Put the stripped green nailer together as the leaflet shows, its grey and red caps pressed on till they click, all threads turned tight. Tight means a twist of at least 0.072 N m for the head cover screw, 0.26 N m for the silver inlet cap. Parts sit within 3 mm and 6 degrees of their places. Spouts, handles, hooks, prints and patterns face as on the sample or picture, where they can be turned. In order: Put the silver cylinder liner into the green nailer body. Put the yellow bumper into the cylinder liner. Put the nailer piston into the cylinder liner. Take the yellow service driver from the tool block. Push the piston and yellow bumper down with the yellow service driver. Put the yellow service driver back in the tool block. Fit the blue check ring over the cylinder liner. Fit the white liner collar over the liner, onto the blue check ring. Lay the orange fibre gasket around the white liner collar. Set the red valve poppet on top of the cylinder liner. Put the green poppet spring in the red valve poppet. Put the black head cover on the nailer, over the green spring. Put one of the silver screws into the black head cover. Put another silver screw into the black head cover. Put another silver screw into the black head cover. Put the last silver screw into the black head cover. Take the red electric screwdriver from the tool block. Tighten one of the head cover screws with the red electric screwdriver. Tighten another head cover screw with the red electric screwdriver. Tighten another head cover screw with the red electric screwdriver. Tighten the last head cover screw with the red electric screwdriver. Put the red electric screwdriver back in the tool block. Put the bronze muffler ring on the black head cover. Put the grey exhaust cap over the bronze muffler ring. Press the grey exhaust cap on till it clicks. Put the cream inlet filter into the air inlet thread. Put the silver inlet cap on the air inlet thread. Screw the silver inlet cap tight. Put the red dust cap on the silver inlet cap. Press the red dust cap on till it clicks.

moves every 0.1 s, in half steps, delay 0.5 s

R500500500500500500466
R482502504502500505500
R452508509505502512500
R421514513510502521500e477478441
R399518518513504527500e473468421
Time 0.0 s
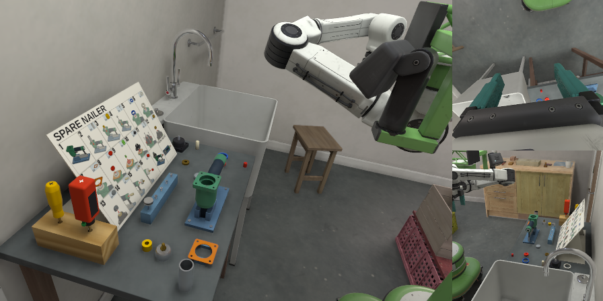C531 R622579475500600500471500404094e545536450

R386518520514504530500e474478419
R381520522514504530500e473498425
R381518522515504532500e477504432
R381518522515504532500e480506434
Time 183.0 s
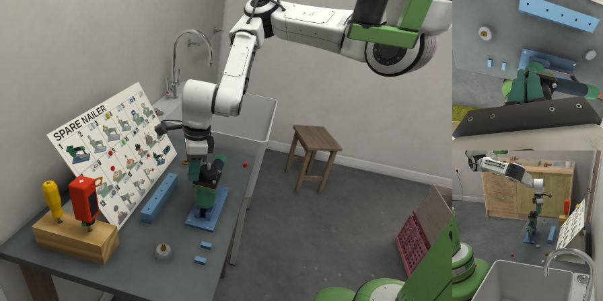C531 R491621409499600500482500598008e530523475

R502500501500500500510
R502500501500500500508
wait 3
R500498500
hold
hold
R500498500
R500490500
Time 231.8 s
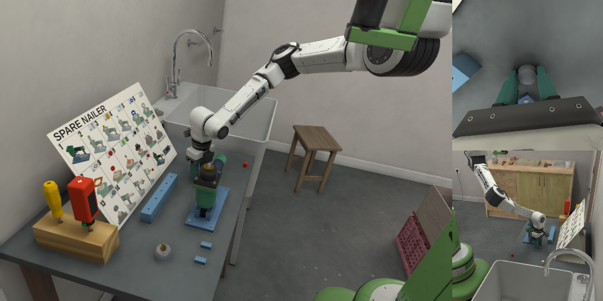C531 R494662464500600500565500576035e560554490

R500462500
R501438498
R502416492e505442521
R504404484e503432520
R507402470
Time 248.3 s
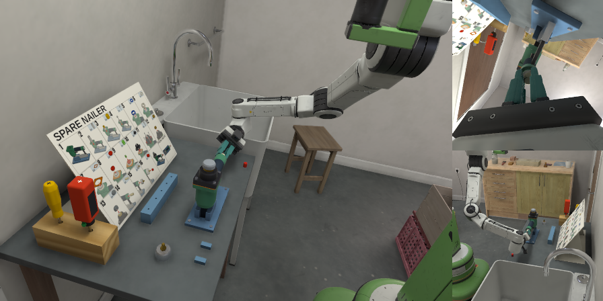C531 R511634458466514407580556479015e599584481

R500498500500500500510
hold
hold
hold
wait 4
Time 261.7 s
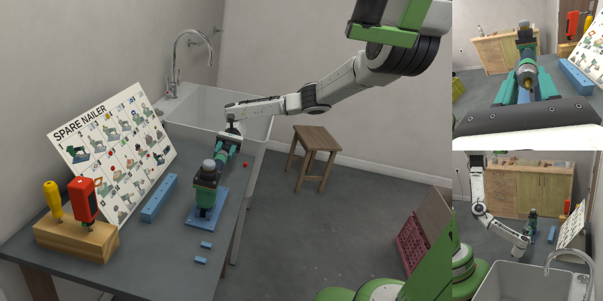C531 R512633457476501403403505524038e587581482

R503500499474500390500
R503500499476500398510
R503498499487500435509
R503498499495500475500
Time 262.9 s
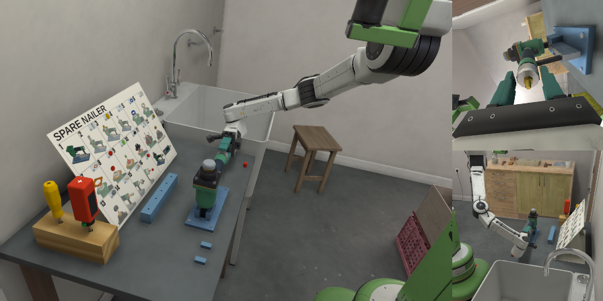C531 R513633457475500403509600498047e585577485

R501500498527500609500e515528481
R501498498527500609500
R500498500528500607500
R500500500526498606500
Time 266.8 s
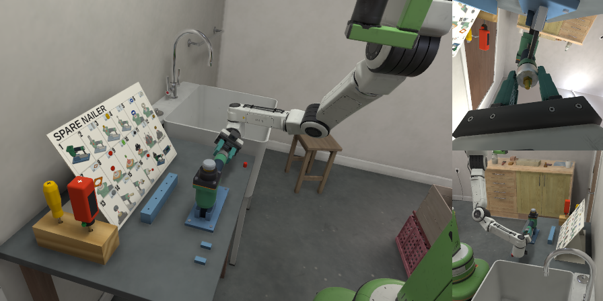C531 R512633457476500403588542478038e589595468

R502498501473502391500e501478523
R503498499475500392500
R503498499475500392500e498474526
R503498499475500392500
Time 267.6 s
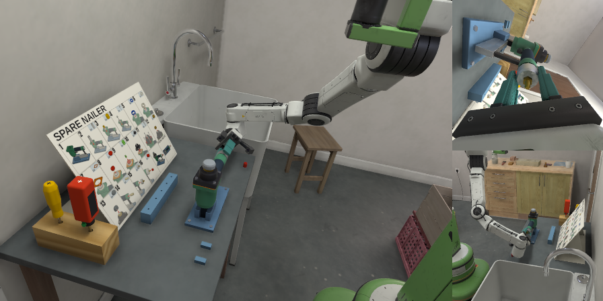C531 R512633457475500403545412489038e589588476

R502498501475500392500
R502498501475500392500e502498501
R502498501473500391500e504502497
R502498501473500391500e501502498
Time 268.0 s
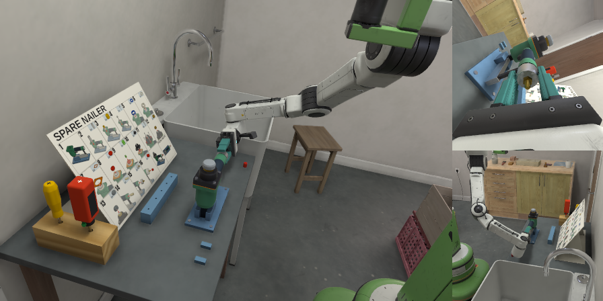C531 R512633457475500403470405508038e588582481

R502498501473500391500e500498500
R502498501473500391500e500498500
R502498501473500391500e499496502
R502498501475500392500e501498503
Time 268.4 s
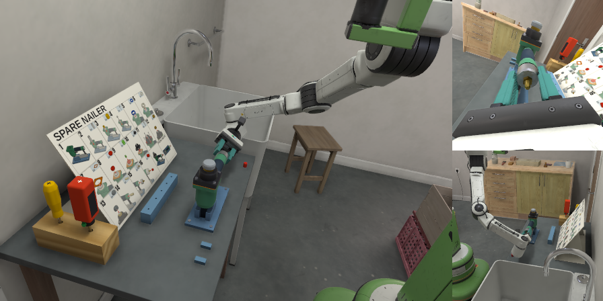C531 R512633457475501403413457522038e587581482

R502498501475502392500e502504501
R502498501475502392500
R502498501473502391500
R502498501475500400510
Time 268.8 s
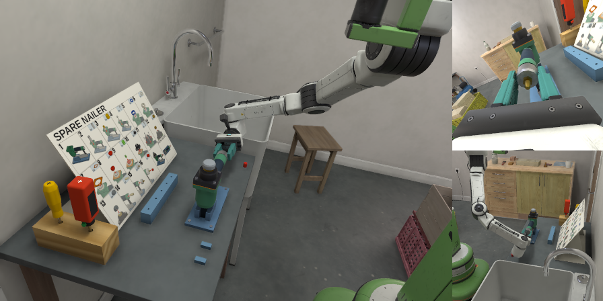C531 R512633457476501403409535523038e587581482

R501498503484500435509
R501498503495500475500
hold
R500500500503500506500
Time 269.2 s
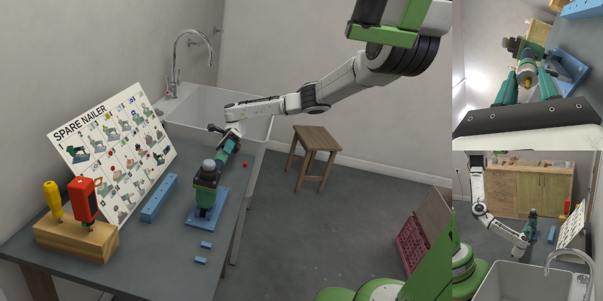C531 R512633457476500403462592510038e587581482

R501500498511500544500
R501500498520500583500e511522488
R501500498526498603500
R500498500527498609500
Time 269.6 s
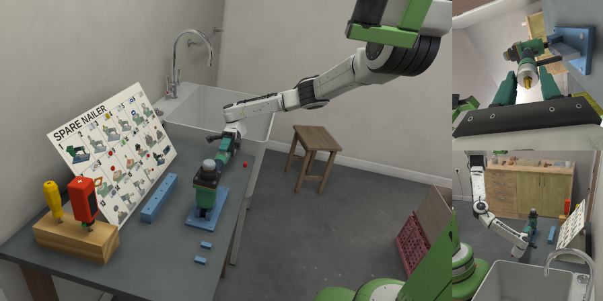C531 R512633457476500403509600498047e585578484

R500500500527500609500e513528480
R500500500525500608500
R500500500527500609500
R501498498527500609500e507524477
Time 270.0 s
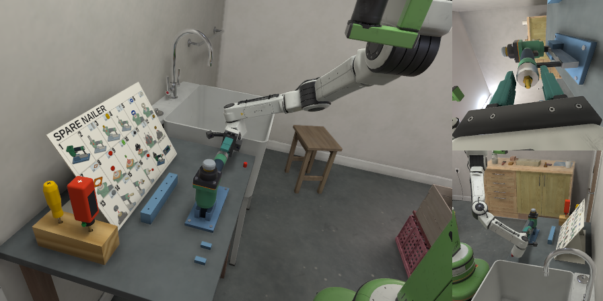C531 R513633457476501403480598506047e587580483

R500498500528500607500
R500500500526498606500
R500500500525498608500e498520479
R500500500527498609500
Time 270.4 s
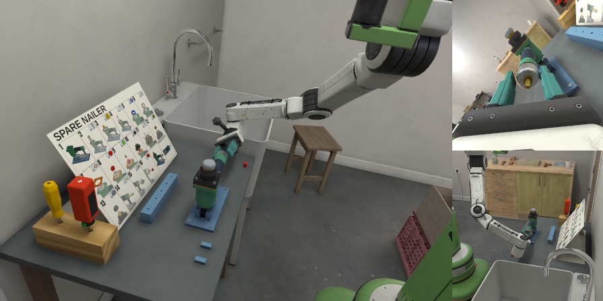C531 R513633457476501403418552521047e589585479

R500498500527500609500
R499498497525500608500e498514481
R499500497525500608500
R500500500528498607500
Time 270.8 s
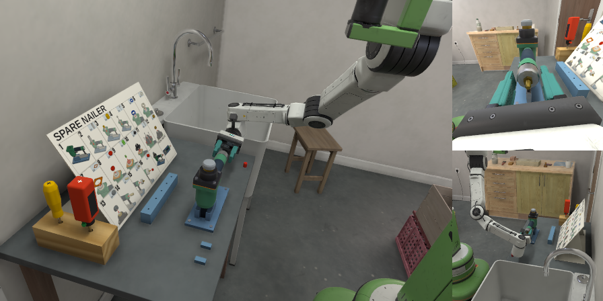C531 R512633457475501403406475524047e590590473

R500498500528500607500e500504496
R500498500527500609500
R502500501527500609500e499494506
R501500498527498609500
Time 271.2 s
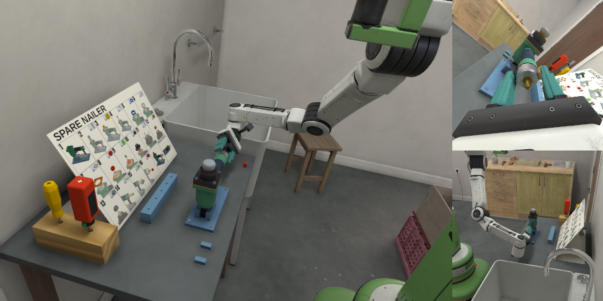C531 R512633457475500403453413512047e590594469

R501498503527500609500e500496504
R499500497527500609500e501500503
R500500500528500607500e502498505
R500500500528498607500e499500502
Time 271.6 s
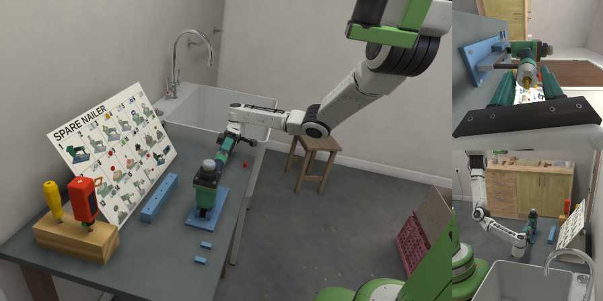C531 R512633457475500403528404492047e589596467

R502500501527500609500e498502499
R500498500525500600500e502500501
R501498498516500565500
hold
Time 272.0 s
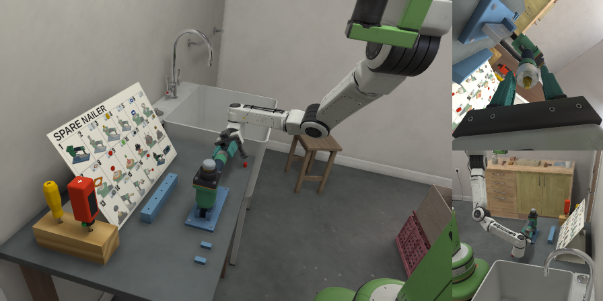C531 R512633457475500403586455478047e589595468

R500500500500500504500
R500500500500500500479
hold
hold
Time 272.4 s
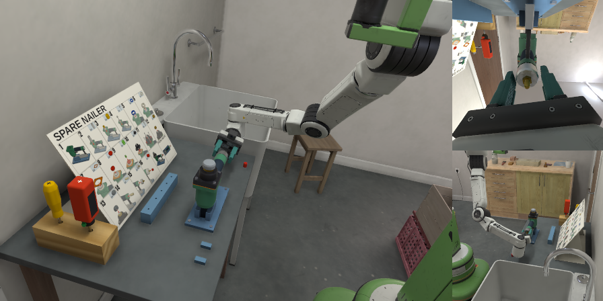C531 R512633457476500403592531477047e589595468

hold
hold
hold
hold
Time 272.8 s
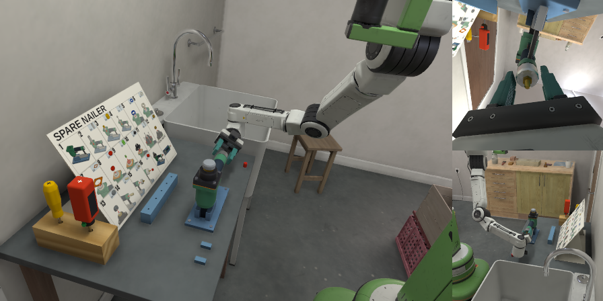C531 R512633457476500403588542478047e589595468

hold
hold
hold
R500500500489500456500e501490512
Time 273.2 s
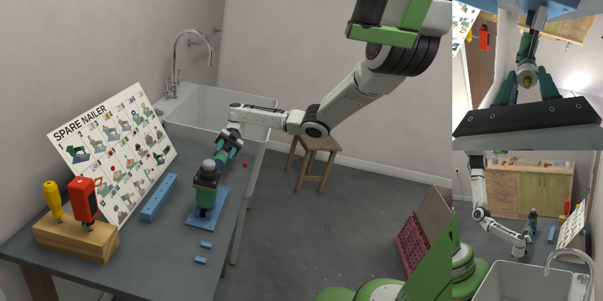C531 R512633457476500403588542478039e589595468

R500500500477500414500
R502500501474500394500
R502500501473500391500e504482522
R502500501473500391500
R502500501475500392500e503480524
R502500501475500392500
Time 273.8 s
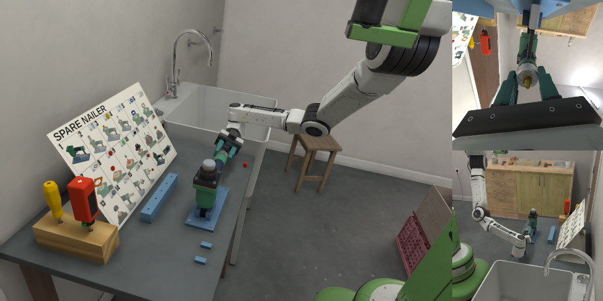C531 R512633457476500403595522476038e589595468

R502500501473500391500e500476522
R503500499473500391500
R503500499475500392500e496472525
R503498499475500392500
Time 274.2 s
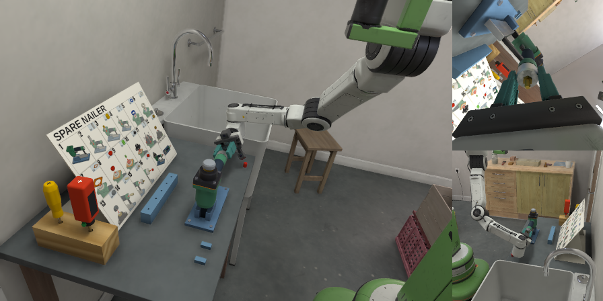C531 R512633457476500403581445480038e590591472

R502498501473500391500e492470525
R504498502473500391500
R504498502473500391500e495484513
R502498501473500391500e501496503
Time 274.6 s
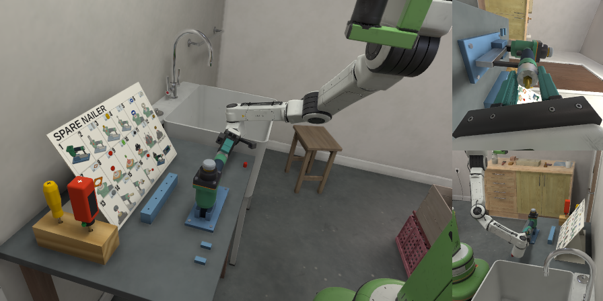C531 R512633457475500403527404493038e589587477

R502498501473500391500e504502497
R502498501475500392500e503500499
R502498501475500392500e502498501
R502498501473500391500e500498500
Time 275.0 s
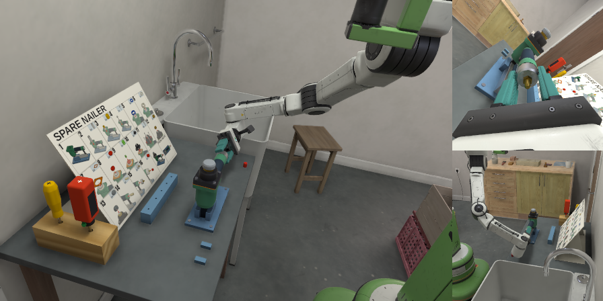C531 R512633457475500403444419514038e588582482

R502498501473500391500e499496502
R502498501473500391500e500498500
R502498501473502391500e503502499
R501498503475502392500
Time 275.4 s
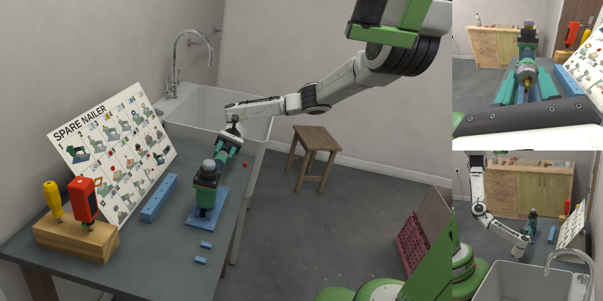C531 R512633457475501403404486524038e587581482

R501498503475502392500e500496504
R501498503475500392500
R501498503475502400510
R501498503484502435509
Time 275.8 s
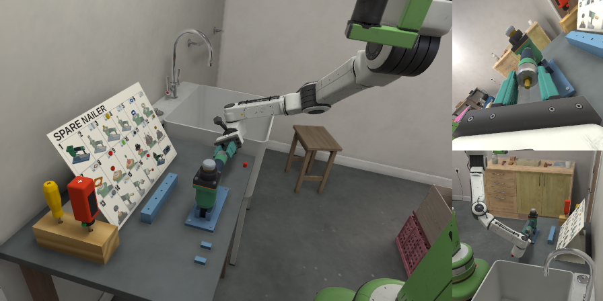C531 R512633456476501403424562519038e587581482

R501498503495500475500
hold
R500500500503500508500
R500500500511500544500
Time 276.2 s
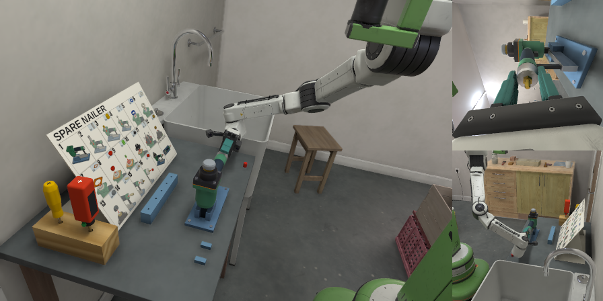C531 R512633456476500403490599503038e586580482

R500500500520500583500e513518489
R500498500526500603500
R501498498527500609500
R499498497527498609500
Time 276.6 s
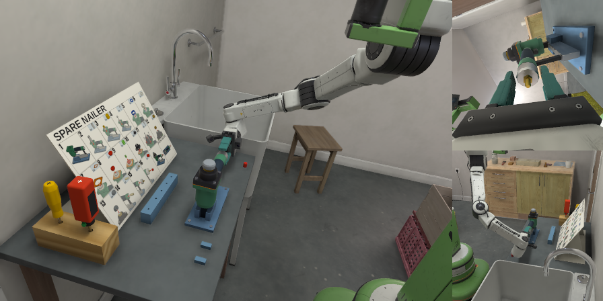C531 R513633457476501403509600498047e585578484

R500500500528498607500e507522479
R500500500526500606500
R500500500525500608500
R498500499527500609500e502522479
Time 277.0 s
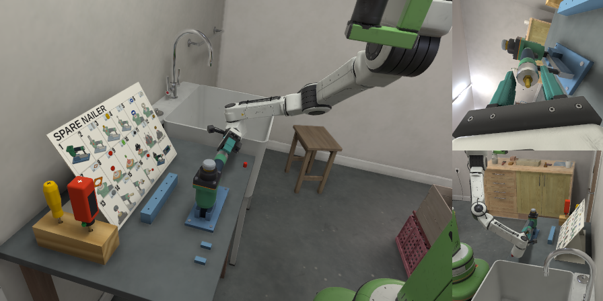C531 R513633457476501403452587513047e588582482

R500500500527500609500
R502498501527498609500
R501500498527498609500e498518481
R499500497528500607500
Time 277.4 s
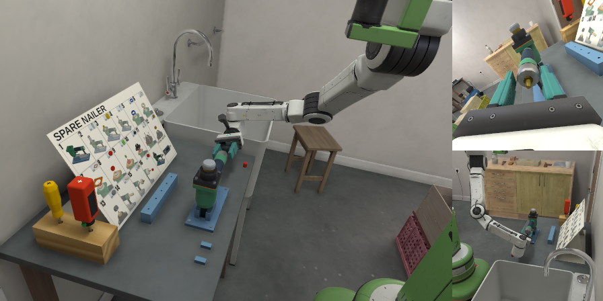C531 R513633457475501403406525524047e590587477

R500500500526500606500
R500498500525498608500e493512483
R500498500527498609500e495502493
R500498500527500609500e499500497
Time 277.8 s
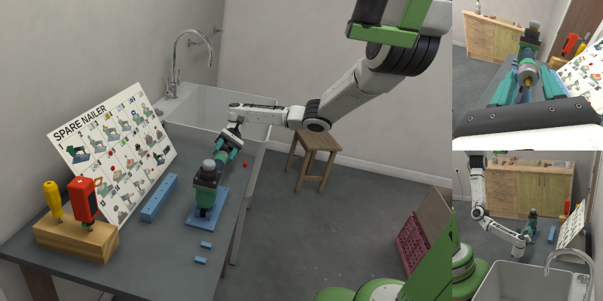C531 R512633457475501403418447521047e590592472

R500500500527500609500e499502497
R501500498527500609500e499500502
R501500498528498607500
R502498501528500607500e501500503
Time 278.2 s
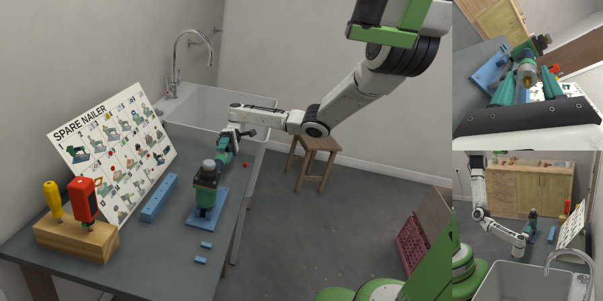C531 R512633457475500403480402505047e589595468

R500500500525500608500e499500502
R501498503527500609500e501496507
R499500497527498609500
R500500500527500609500e499500502
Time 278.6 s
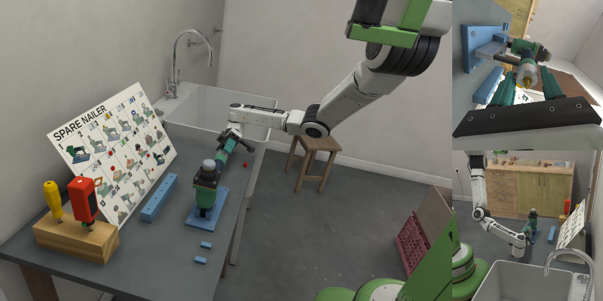C531 R512633457475500403555417486047e589596467

R501500498525500600500e503498504
R501498503516500565500
hold
R500500500503500504500
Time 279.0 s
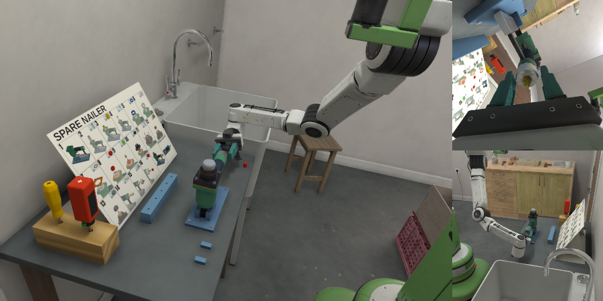C531 R513633457476500403596483476047e589595468

R501500498500500500479
hold
hold
hold
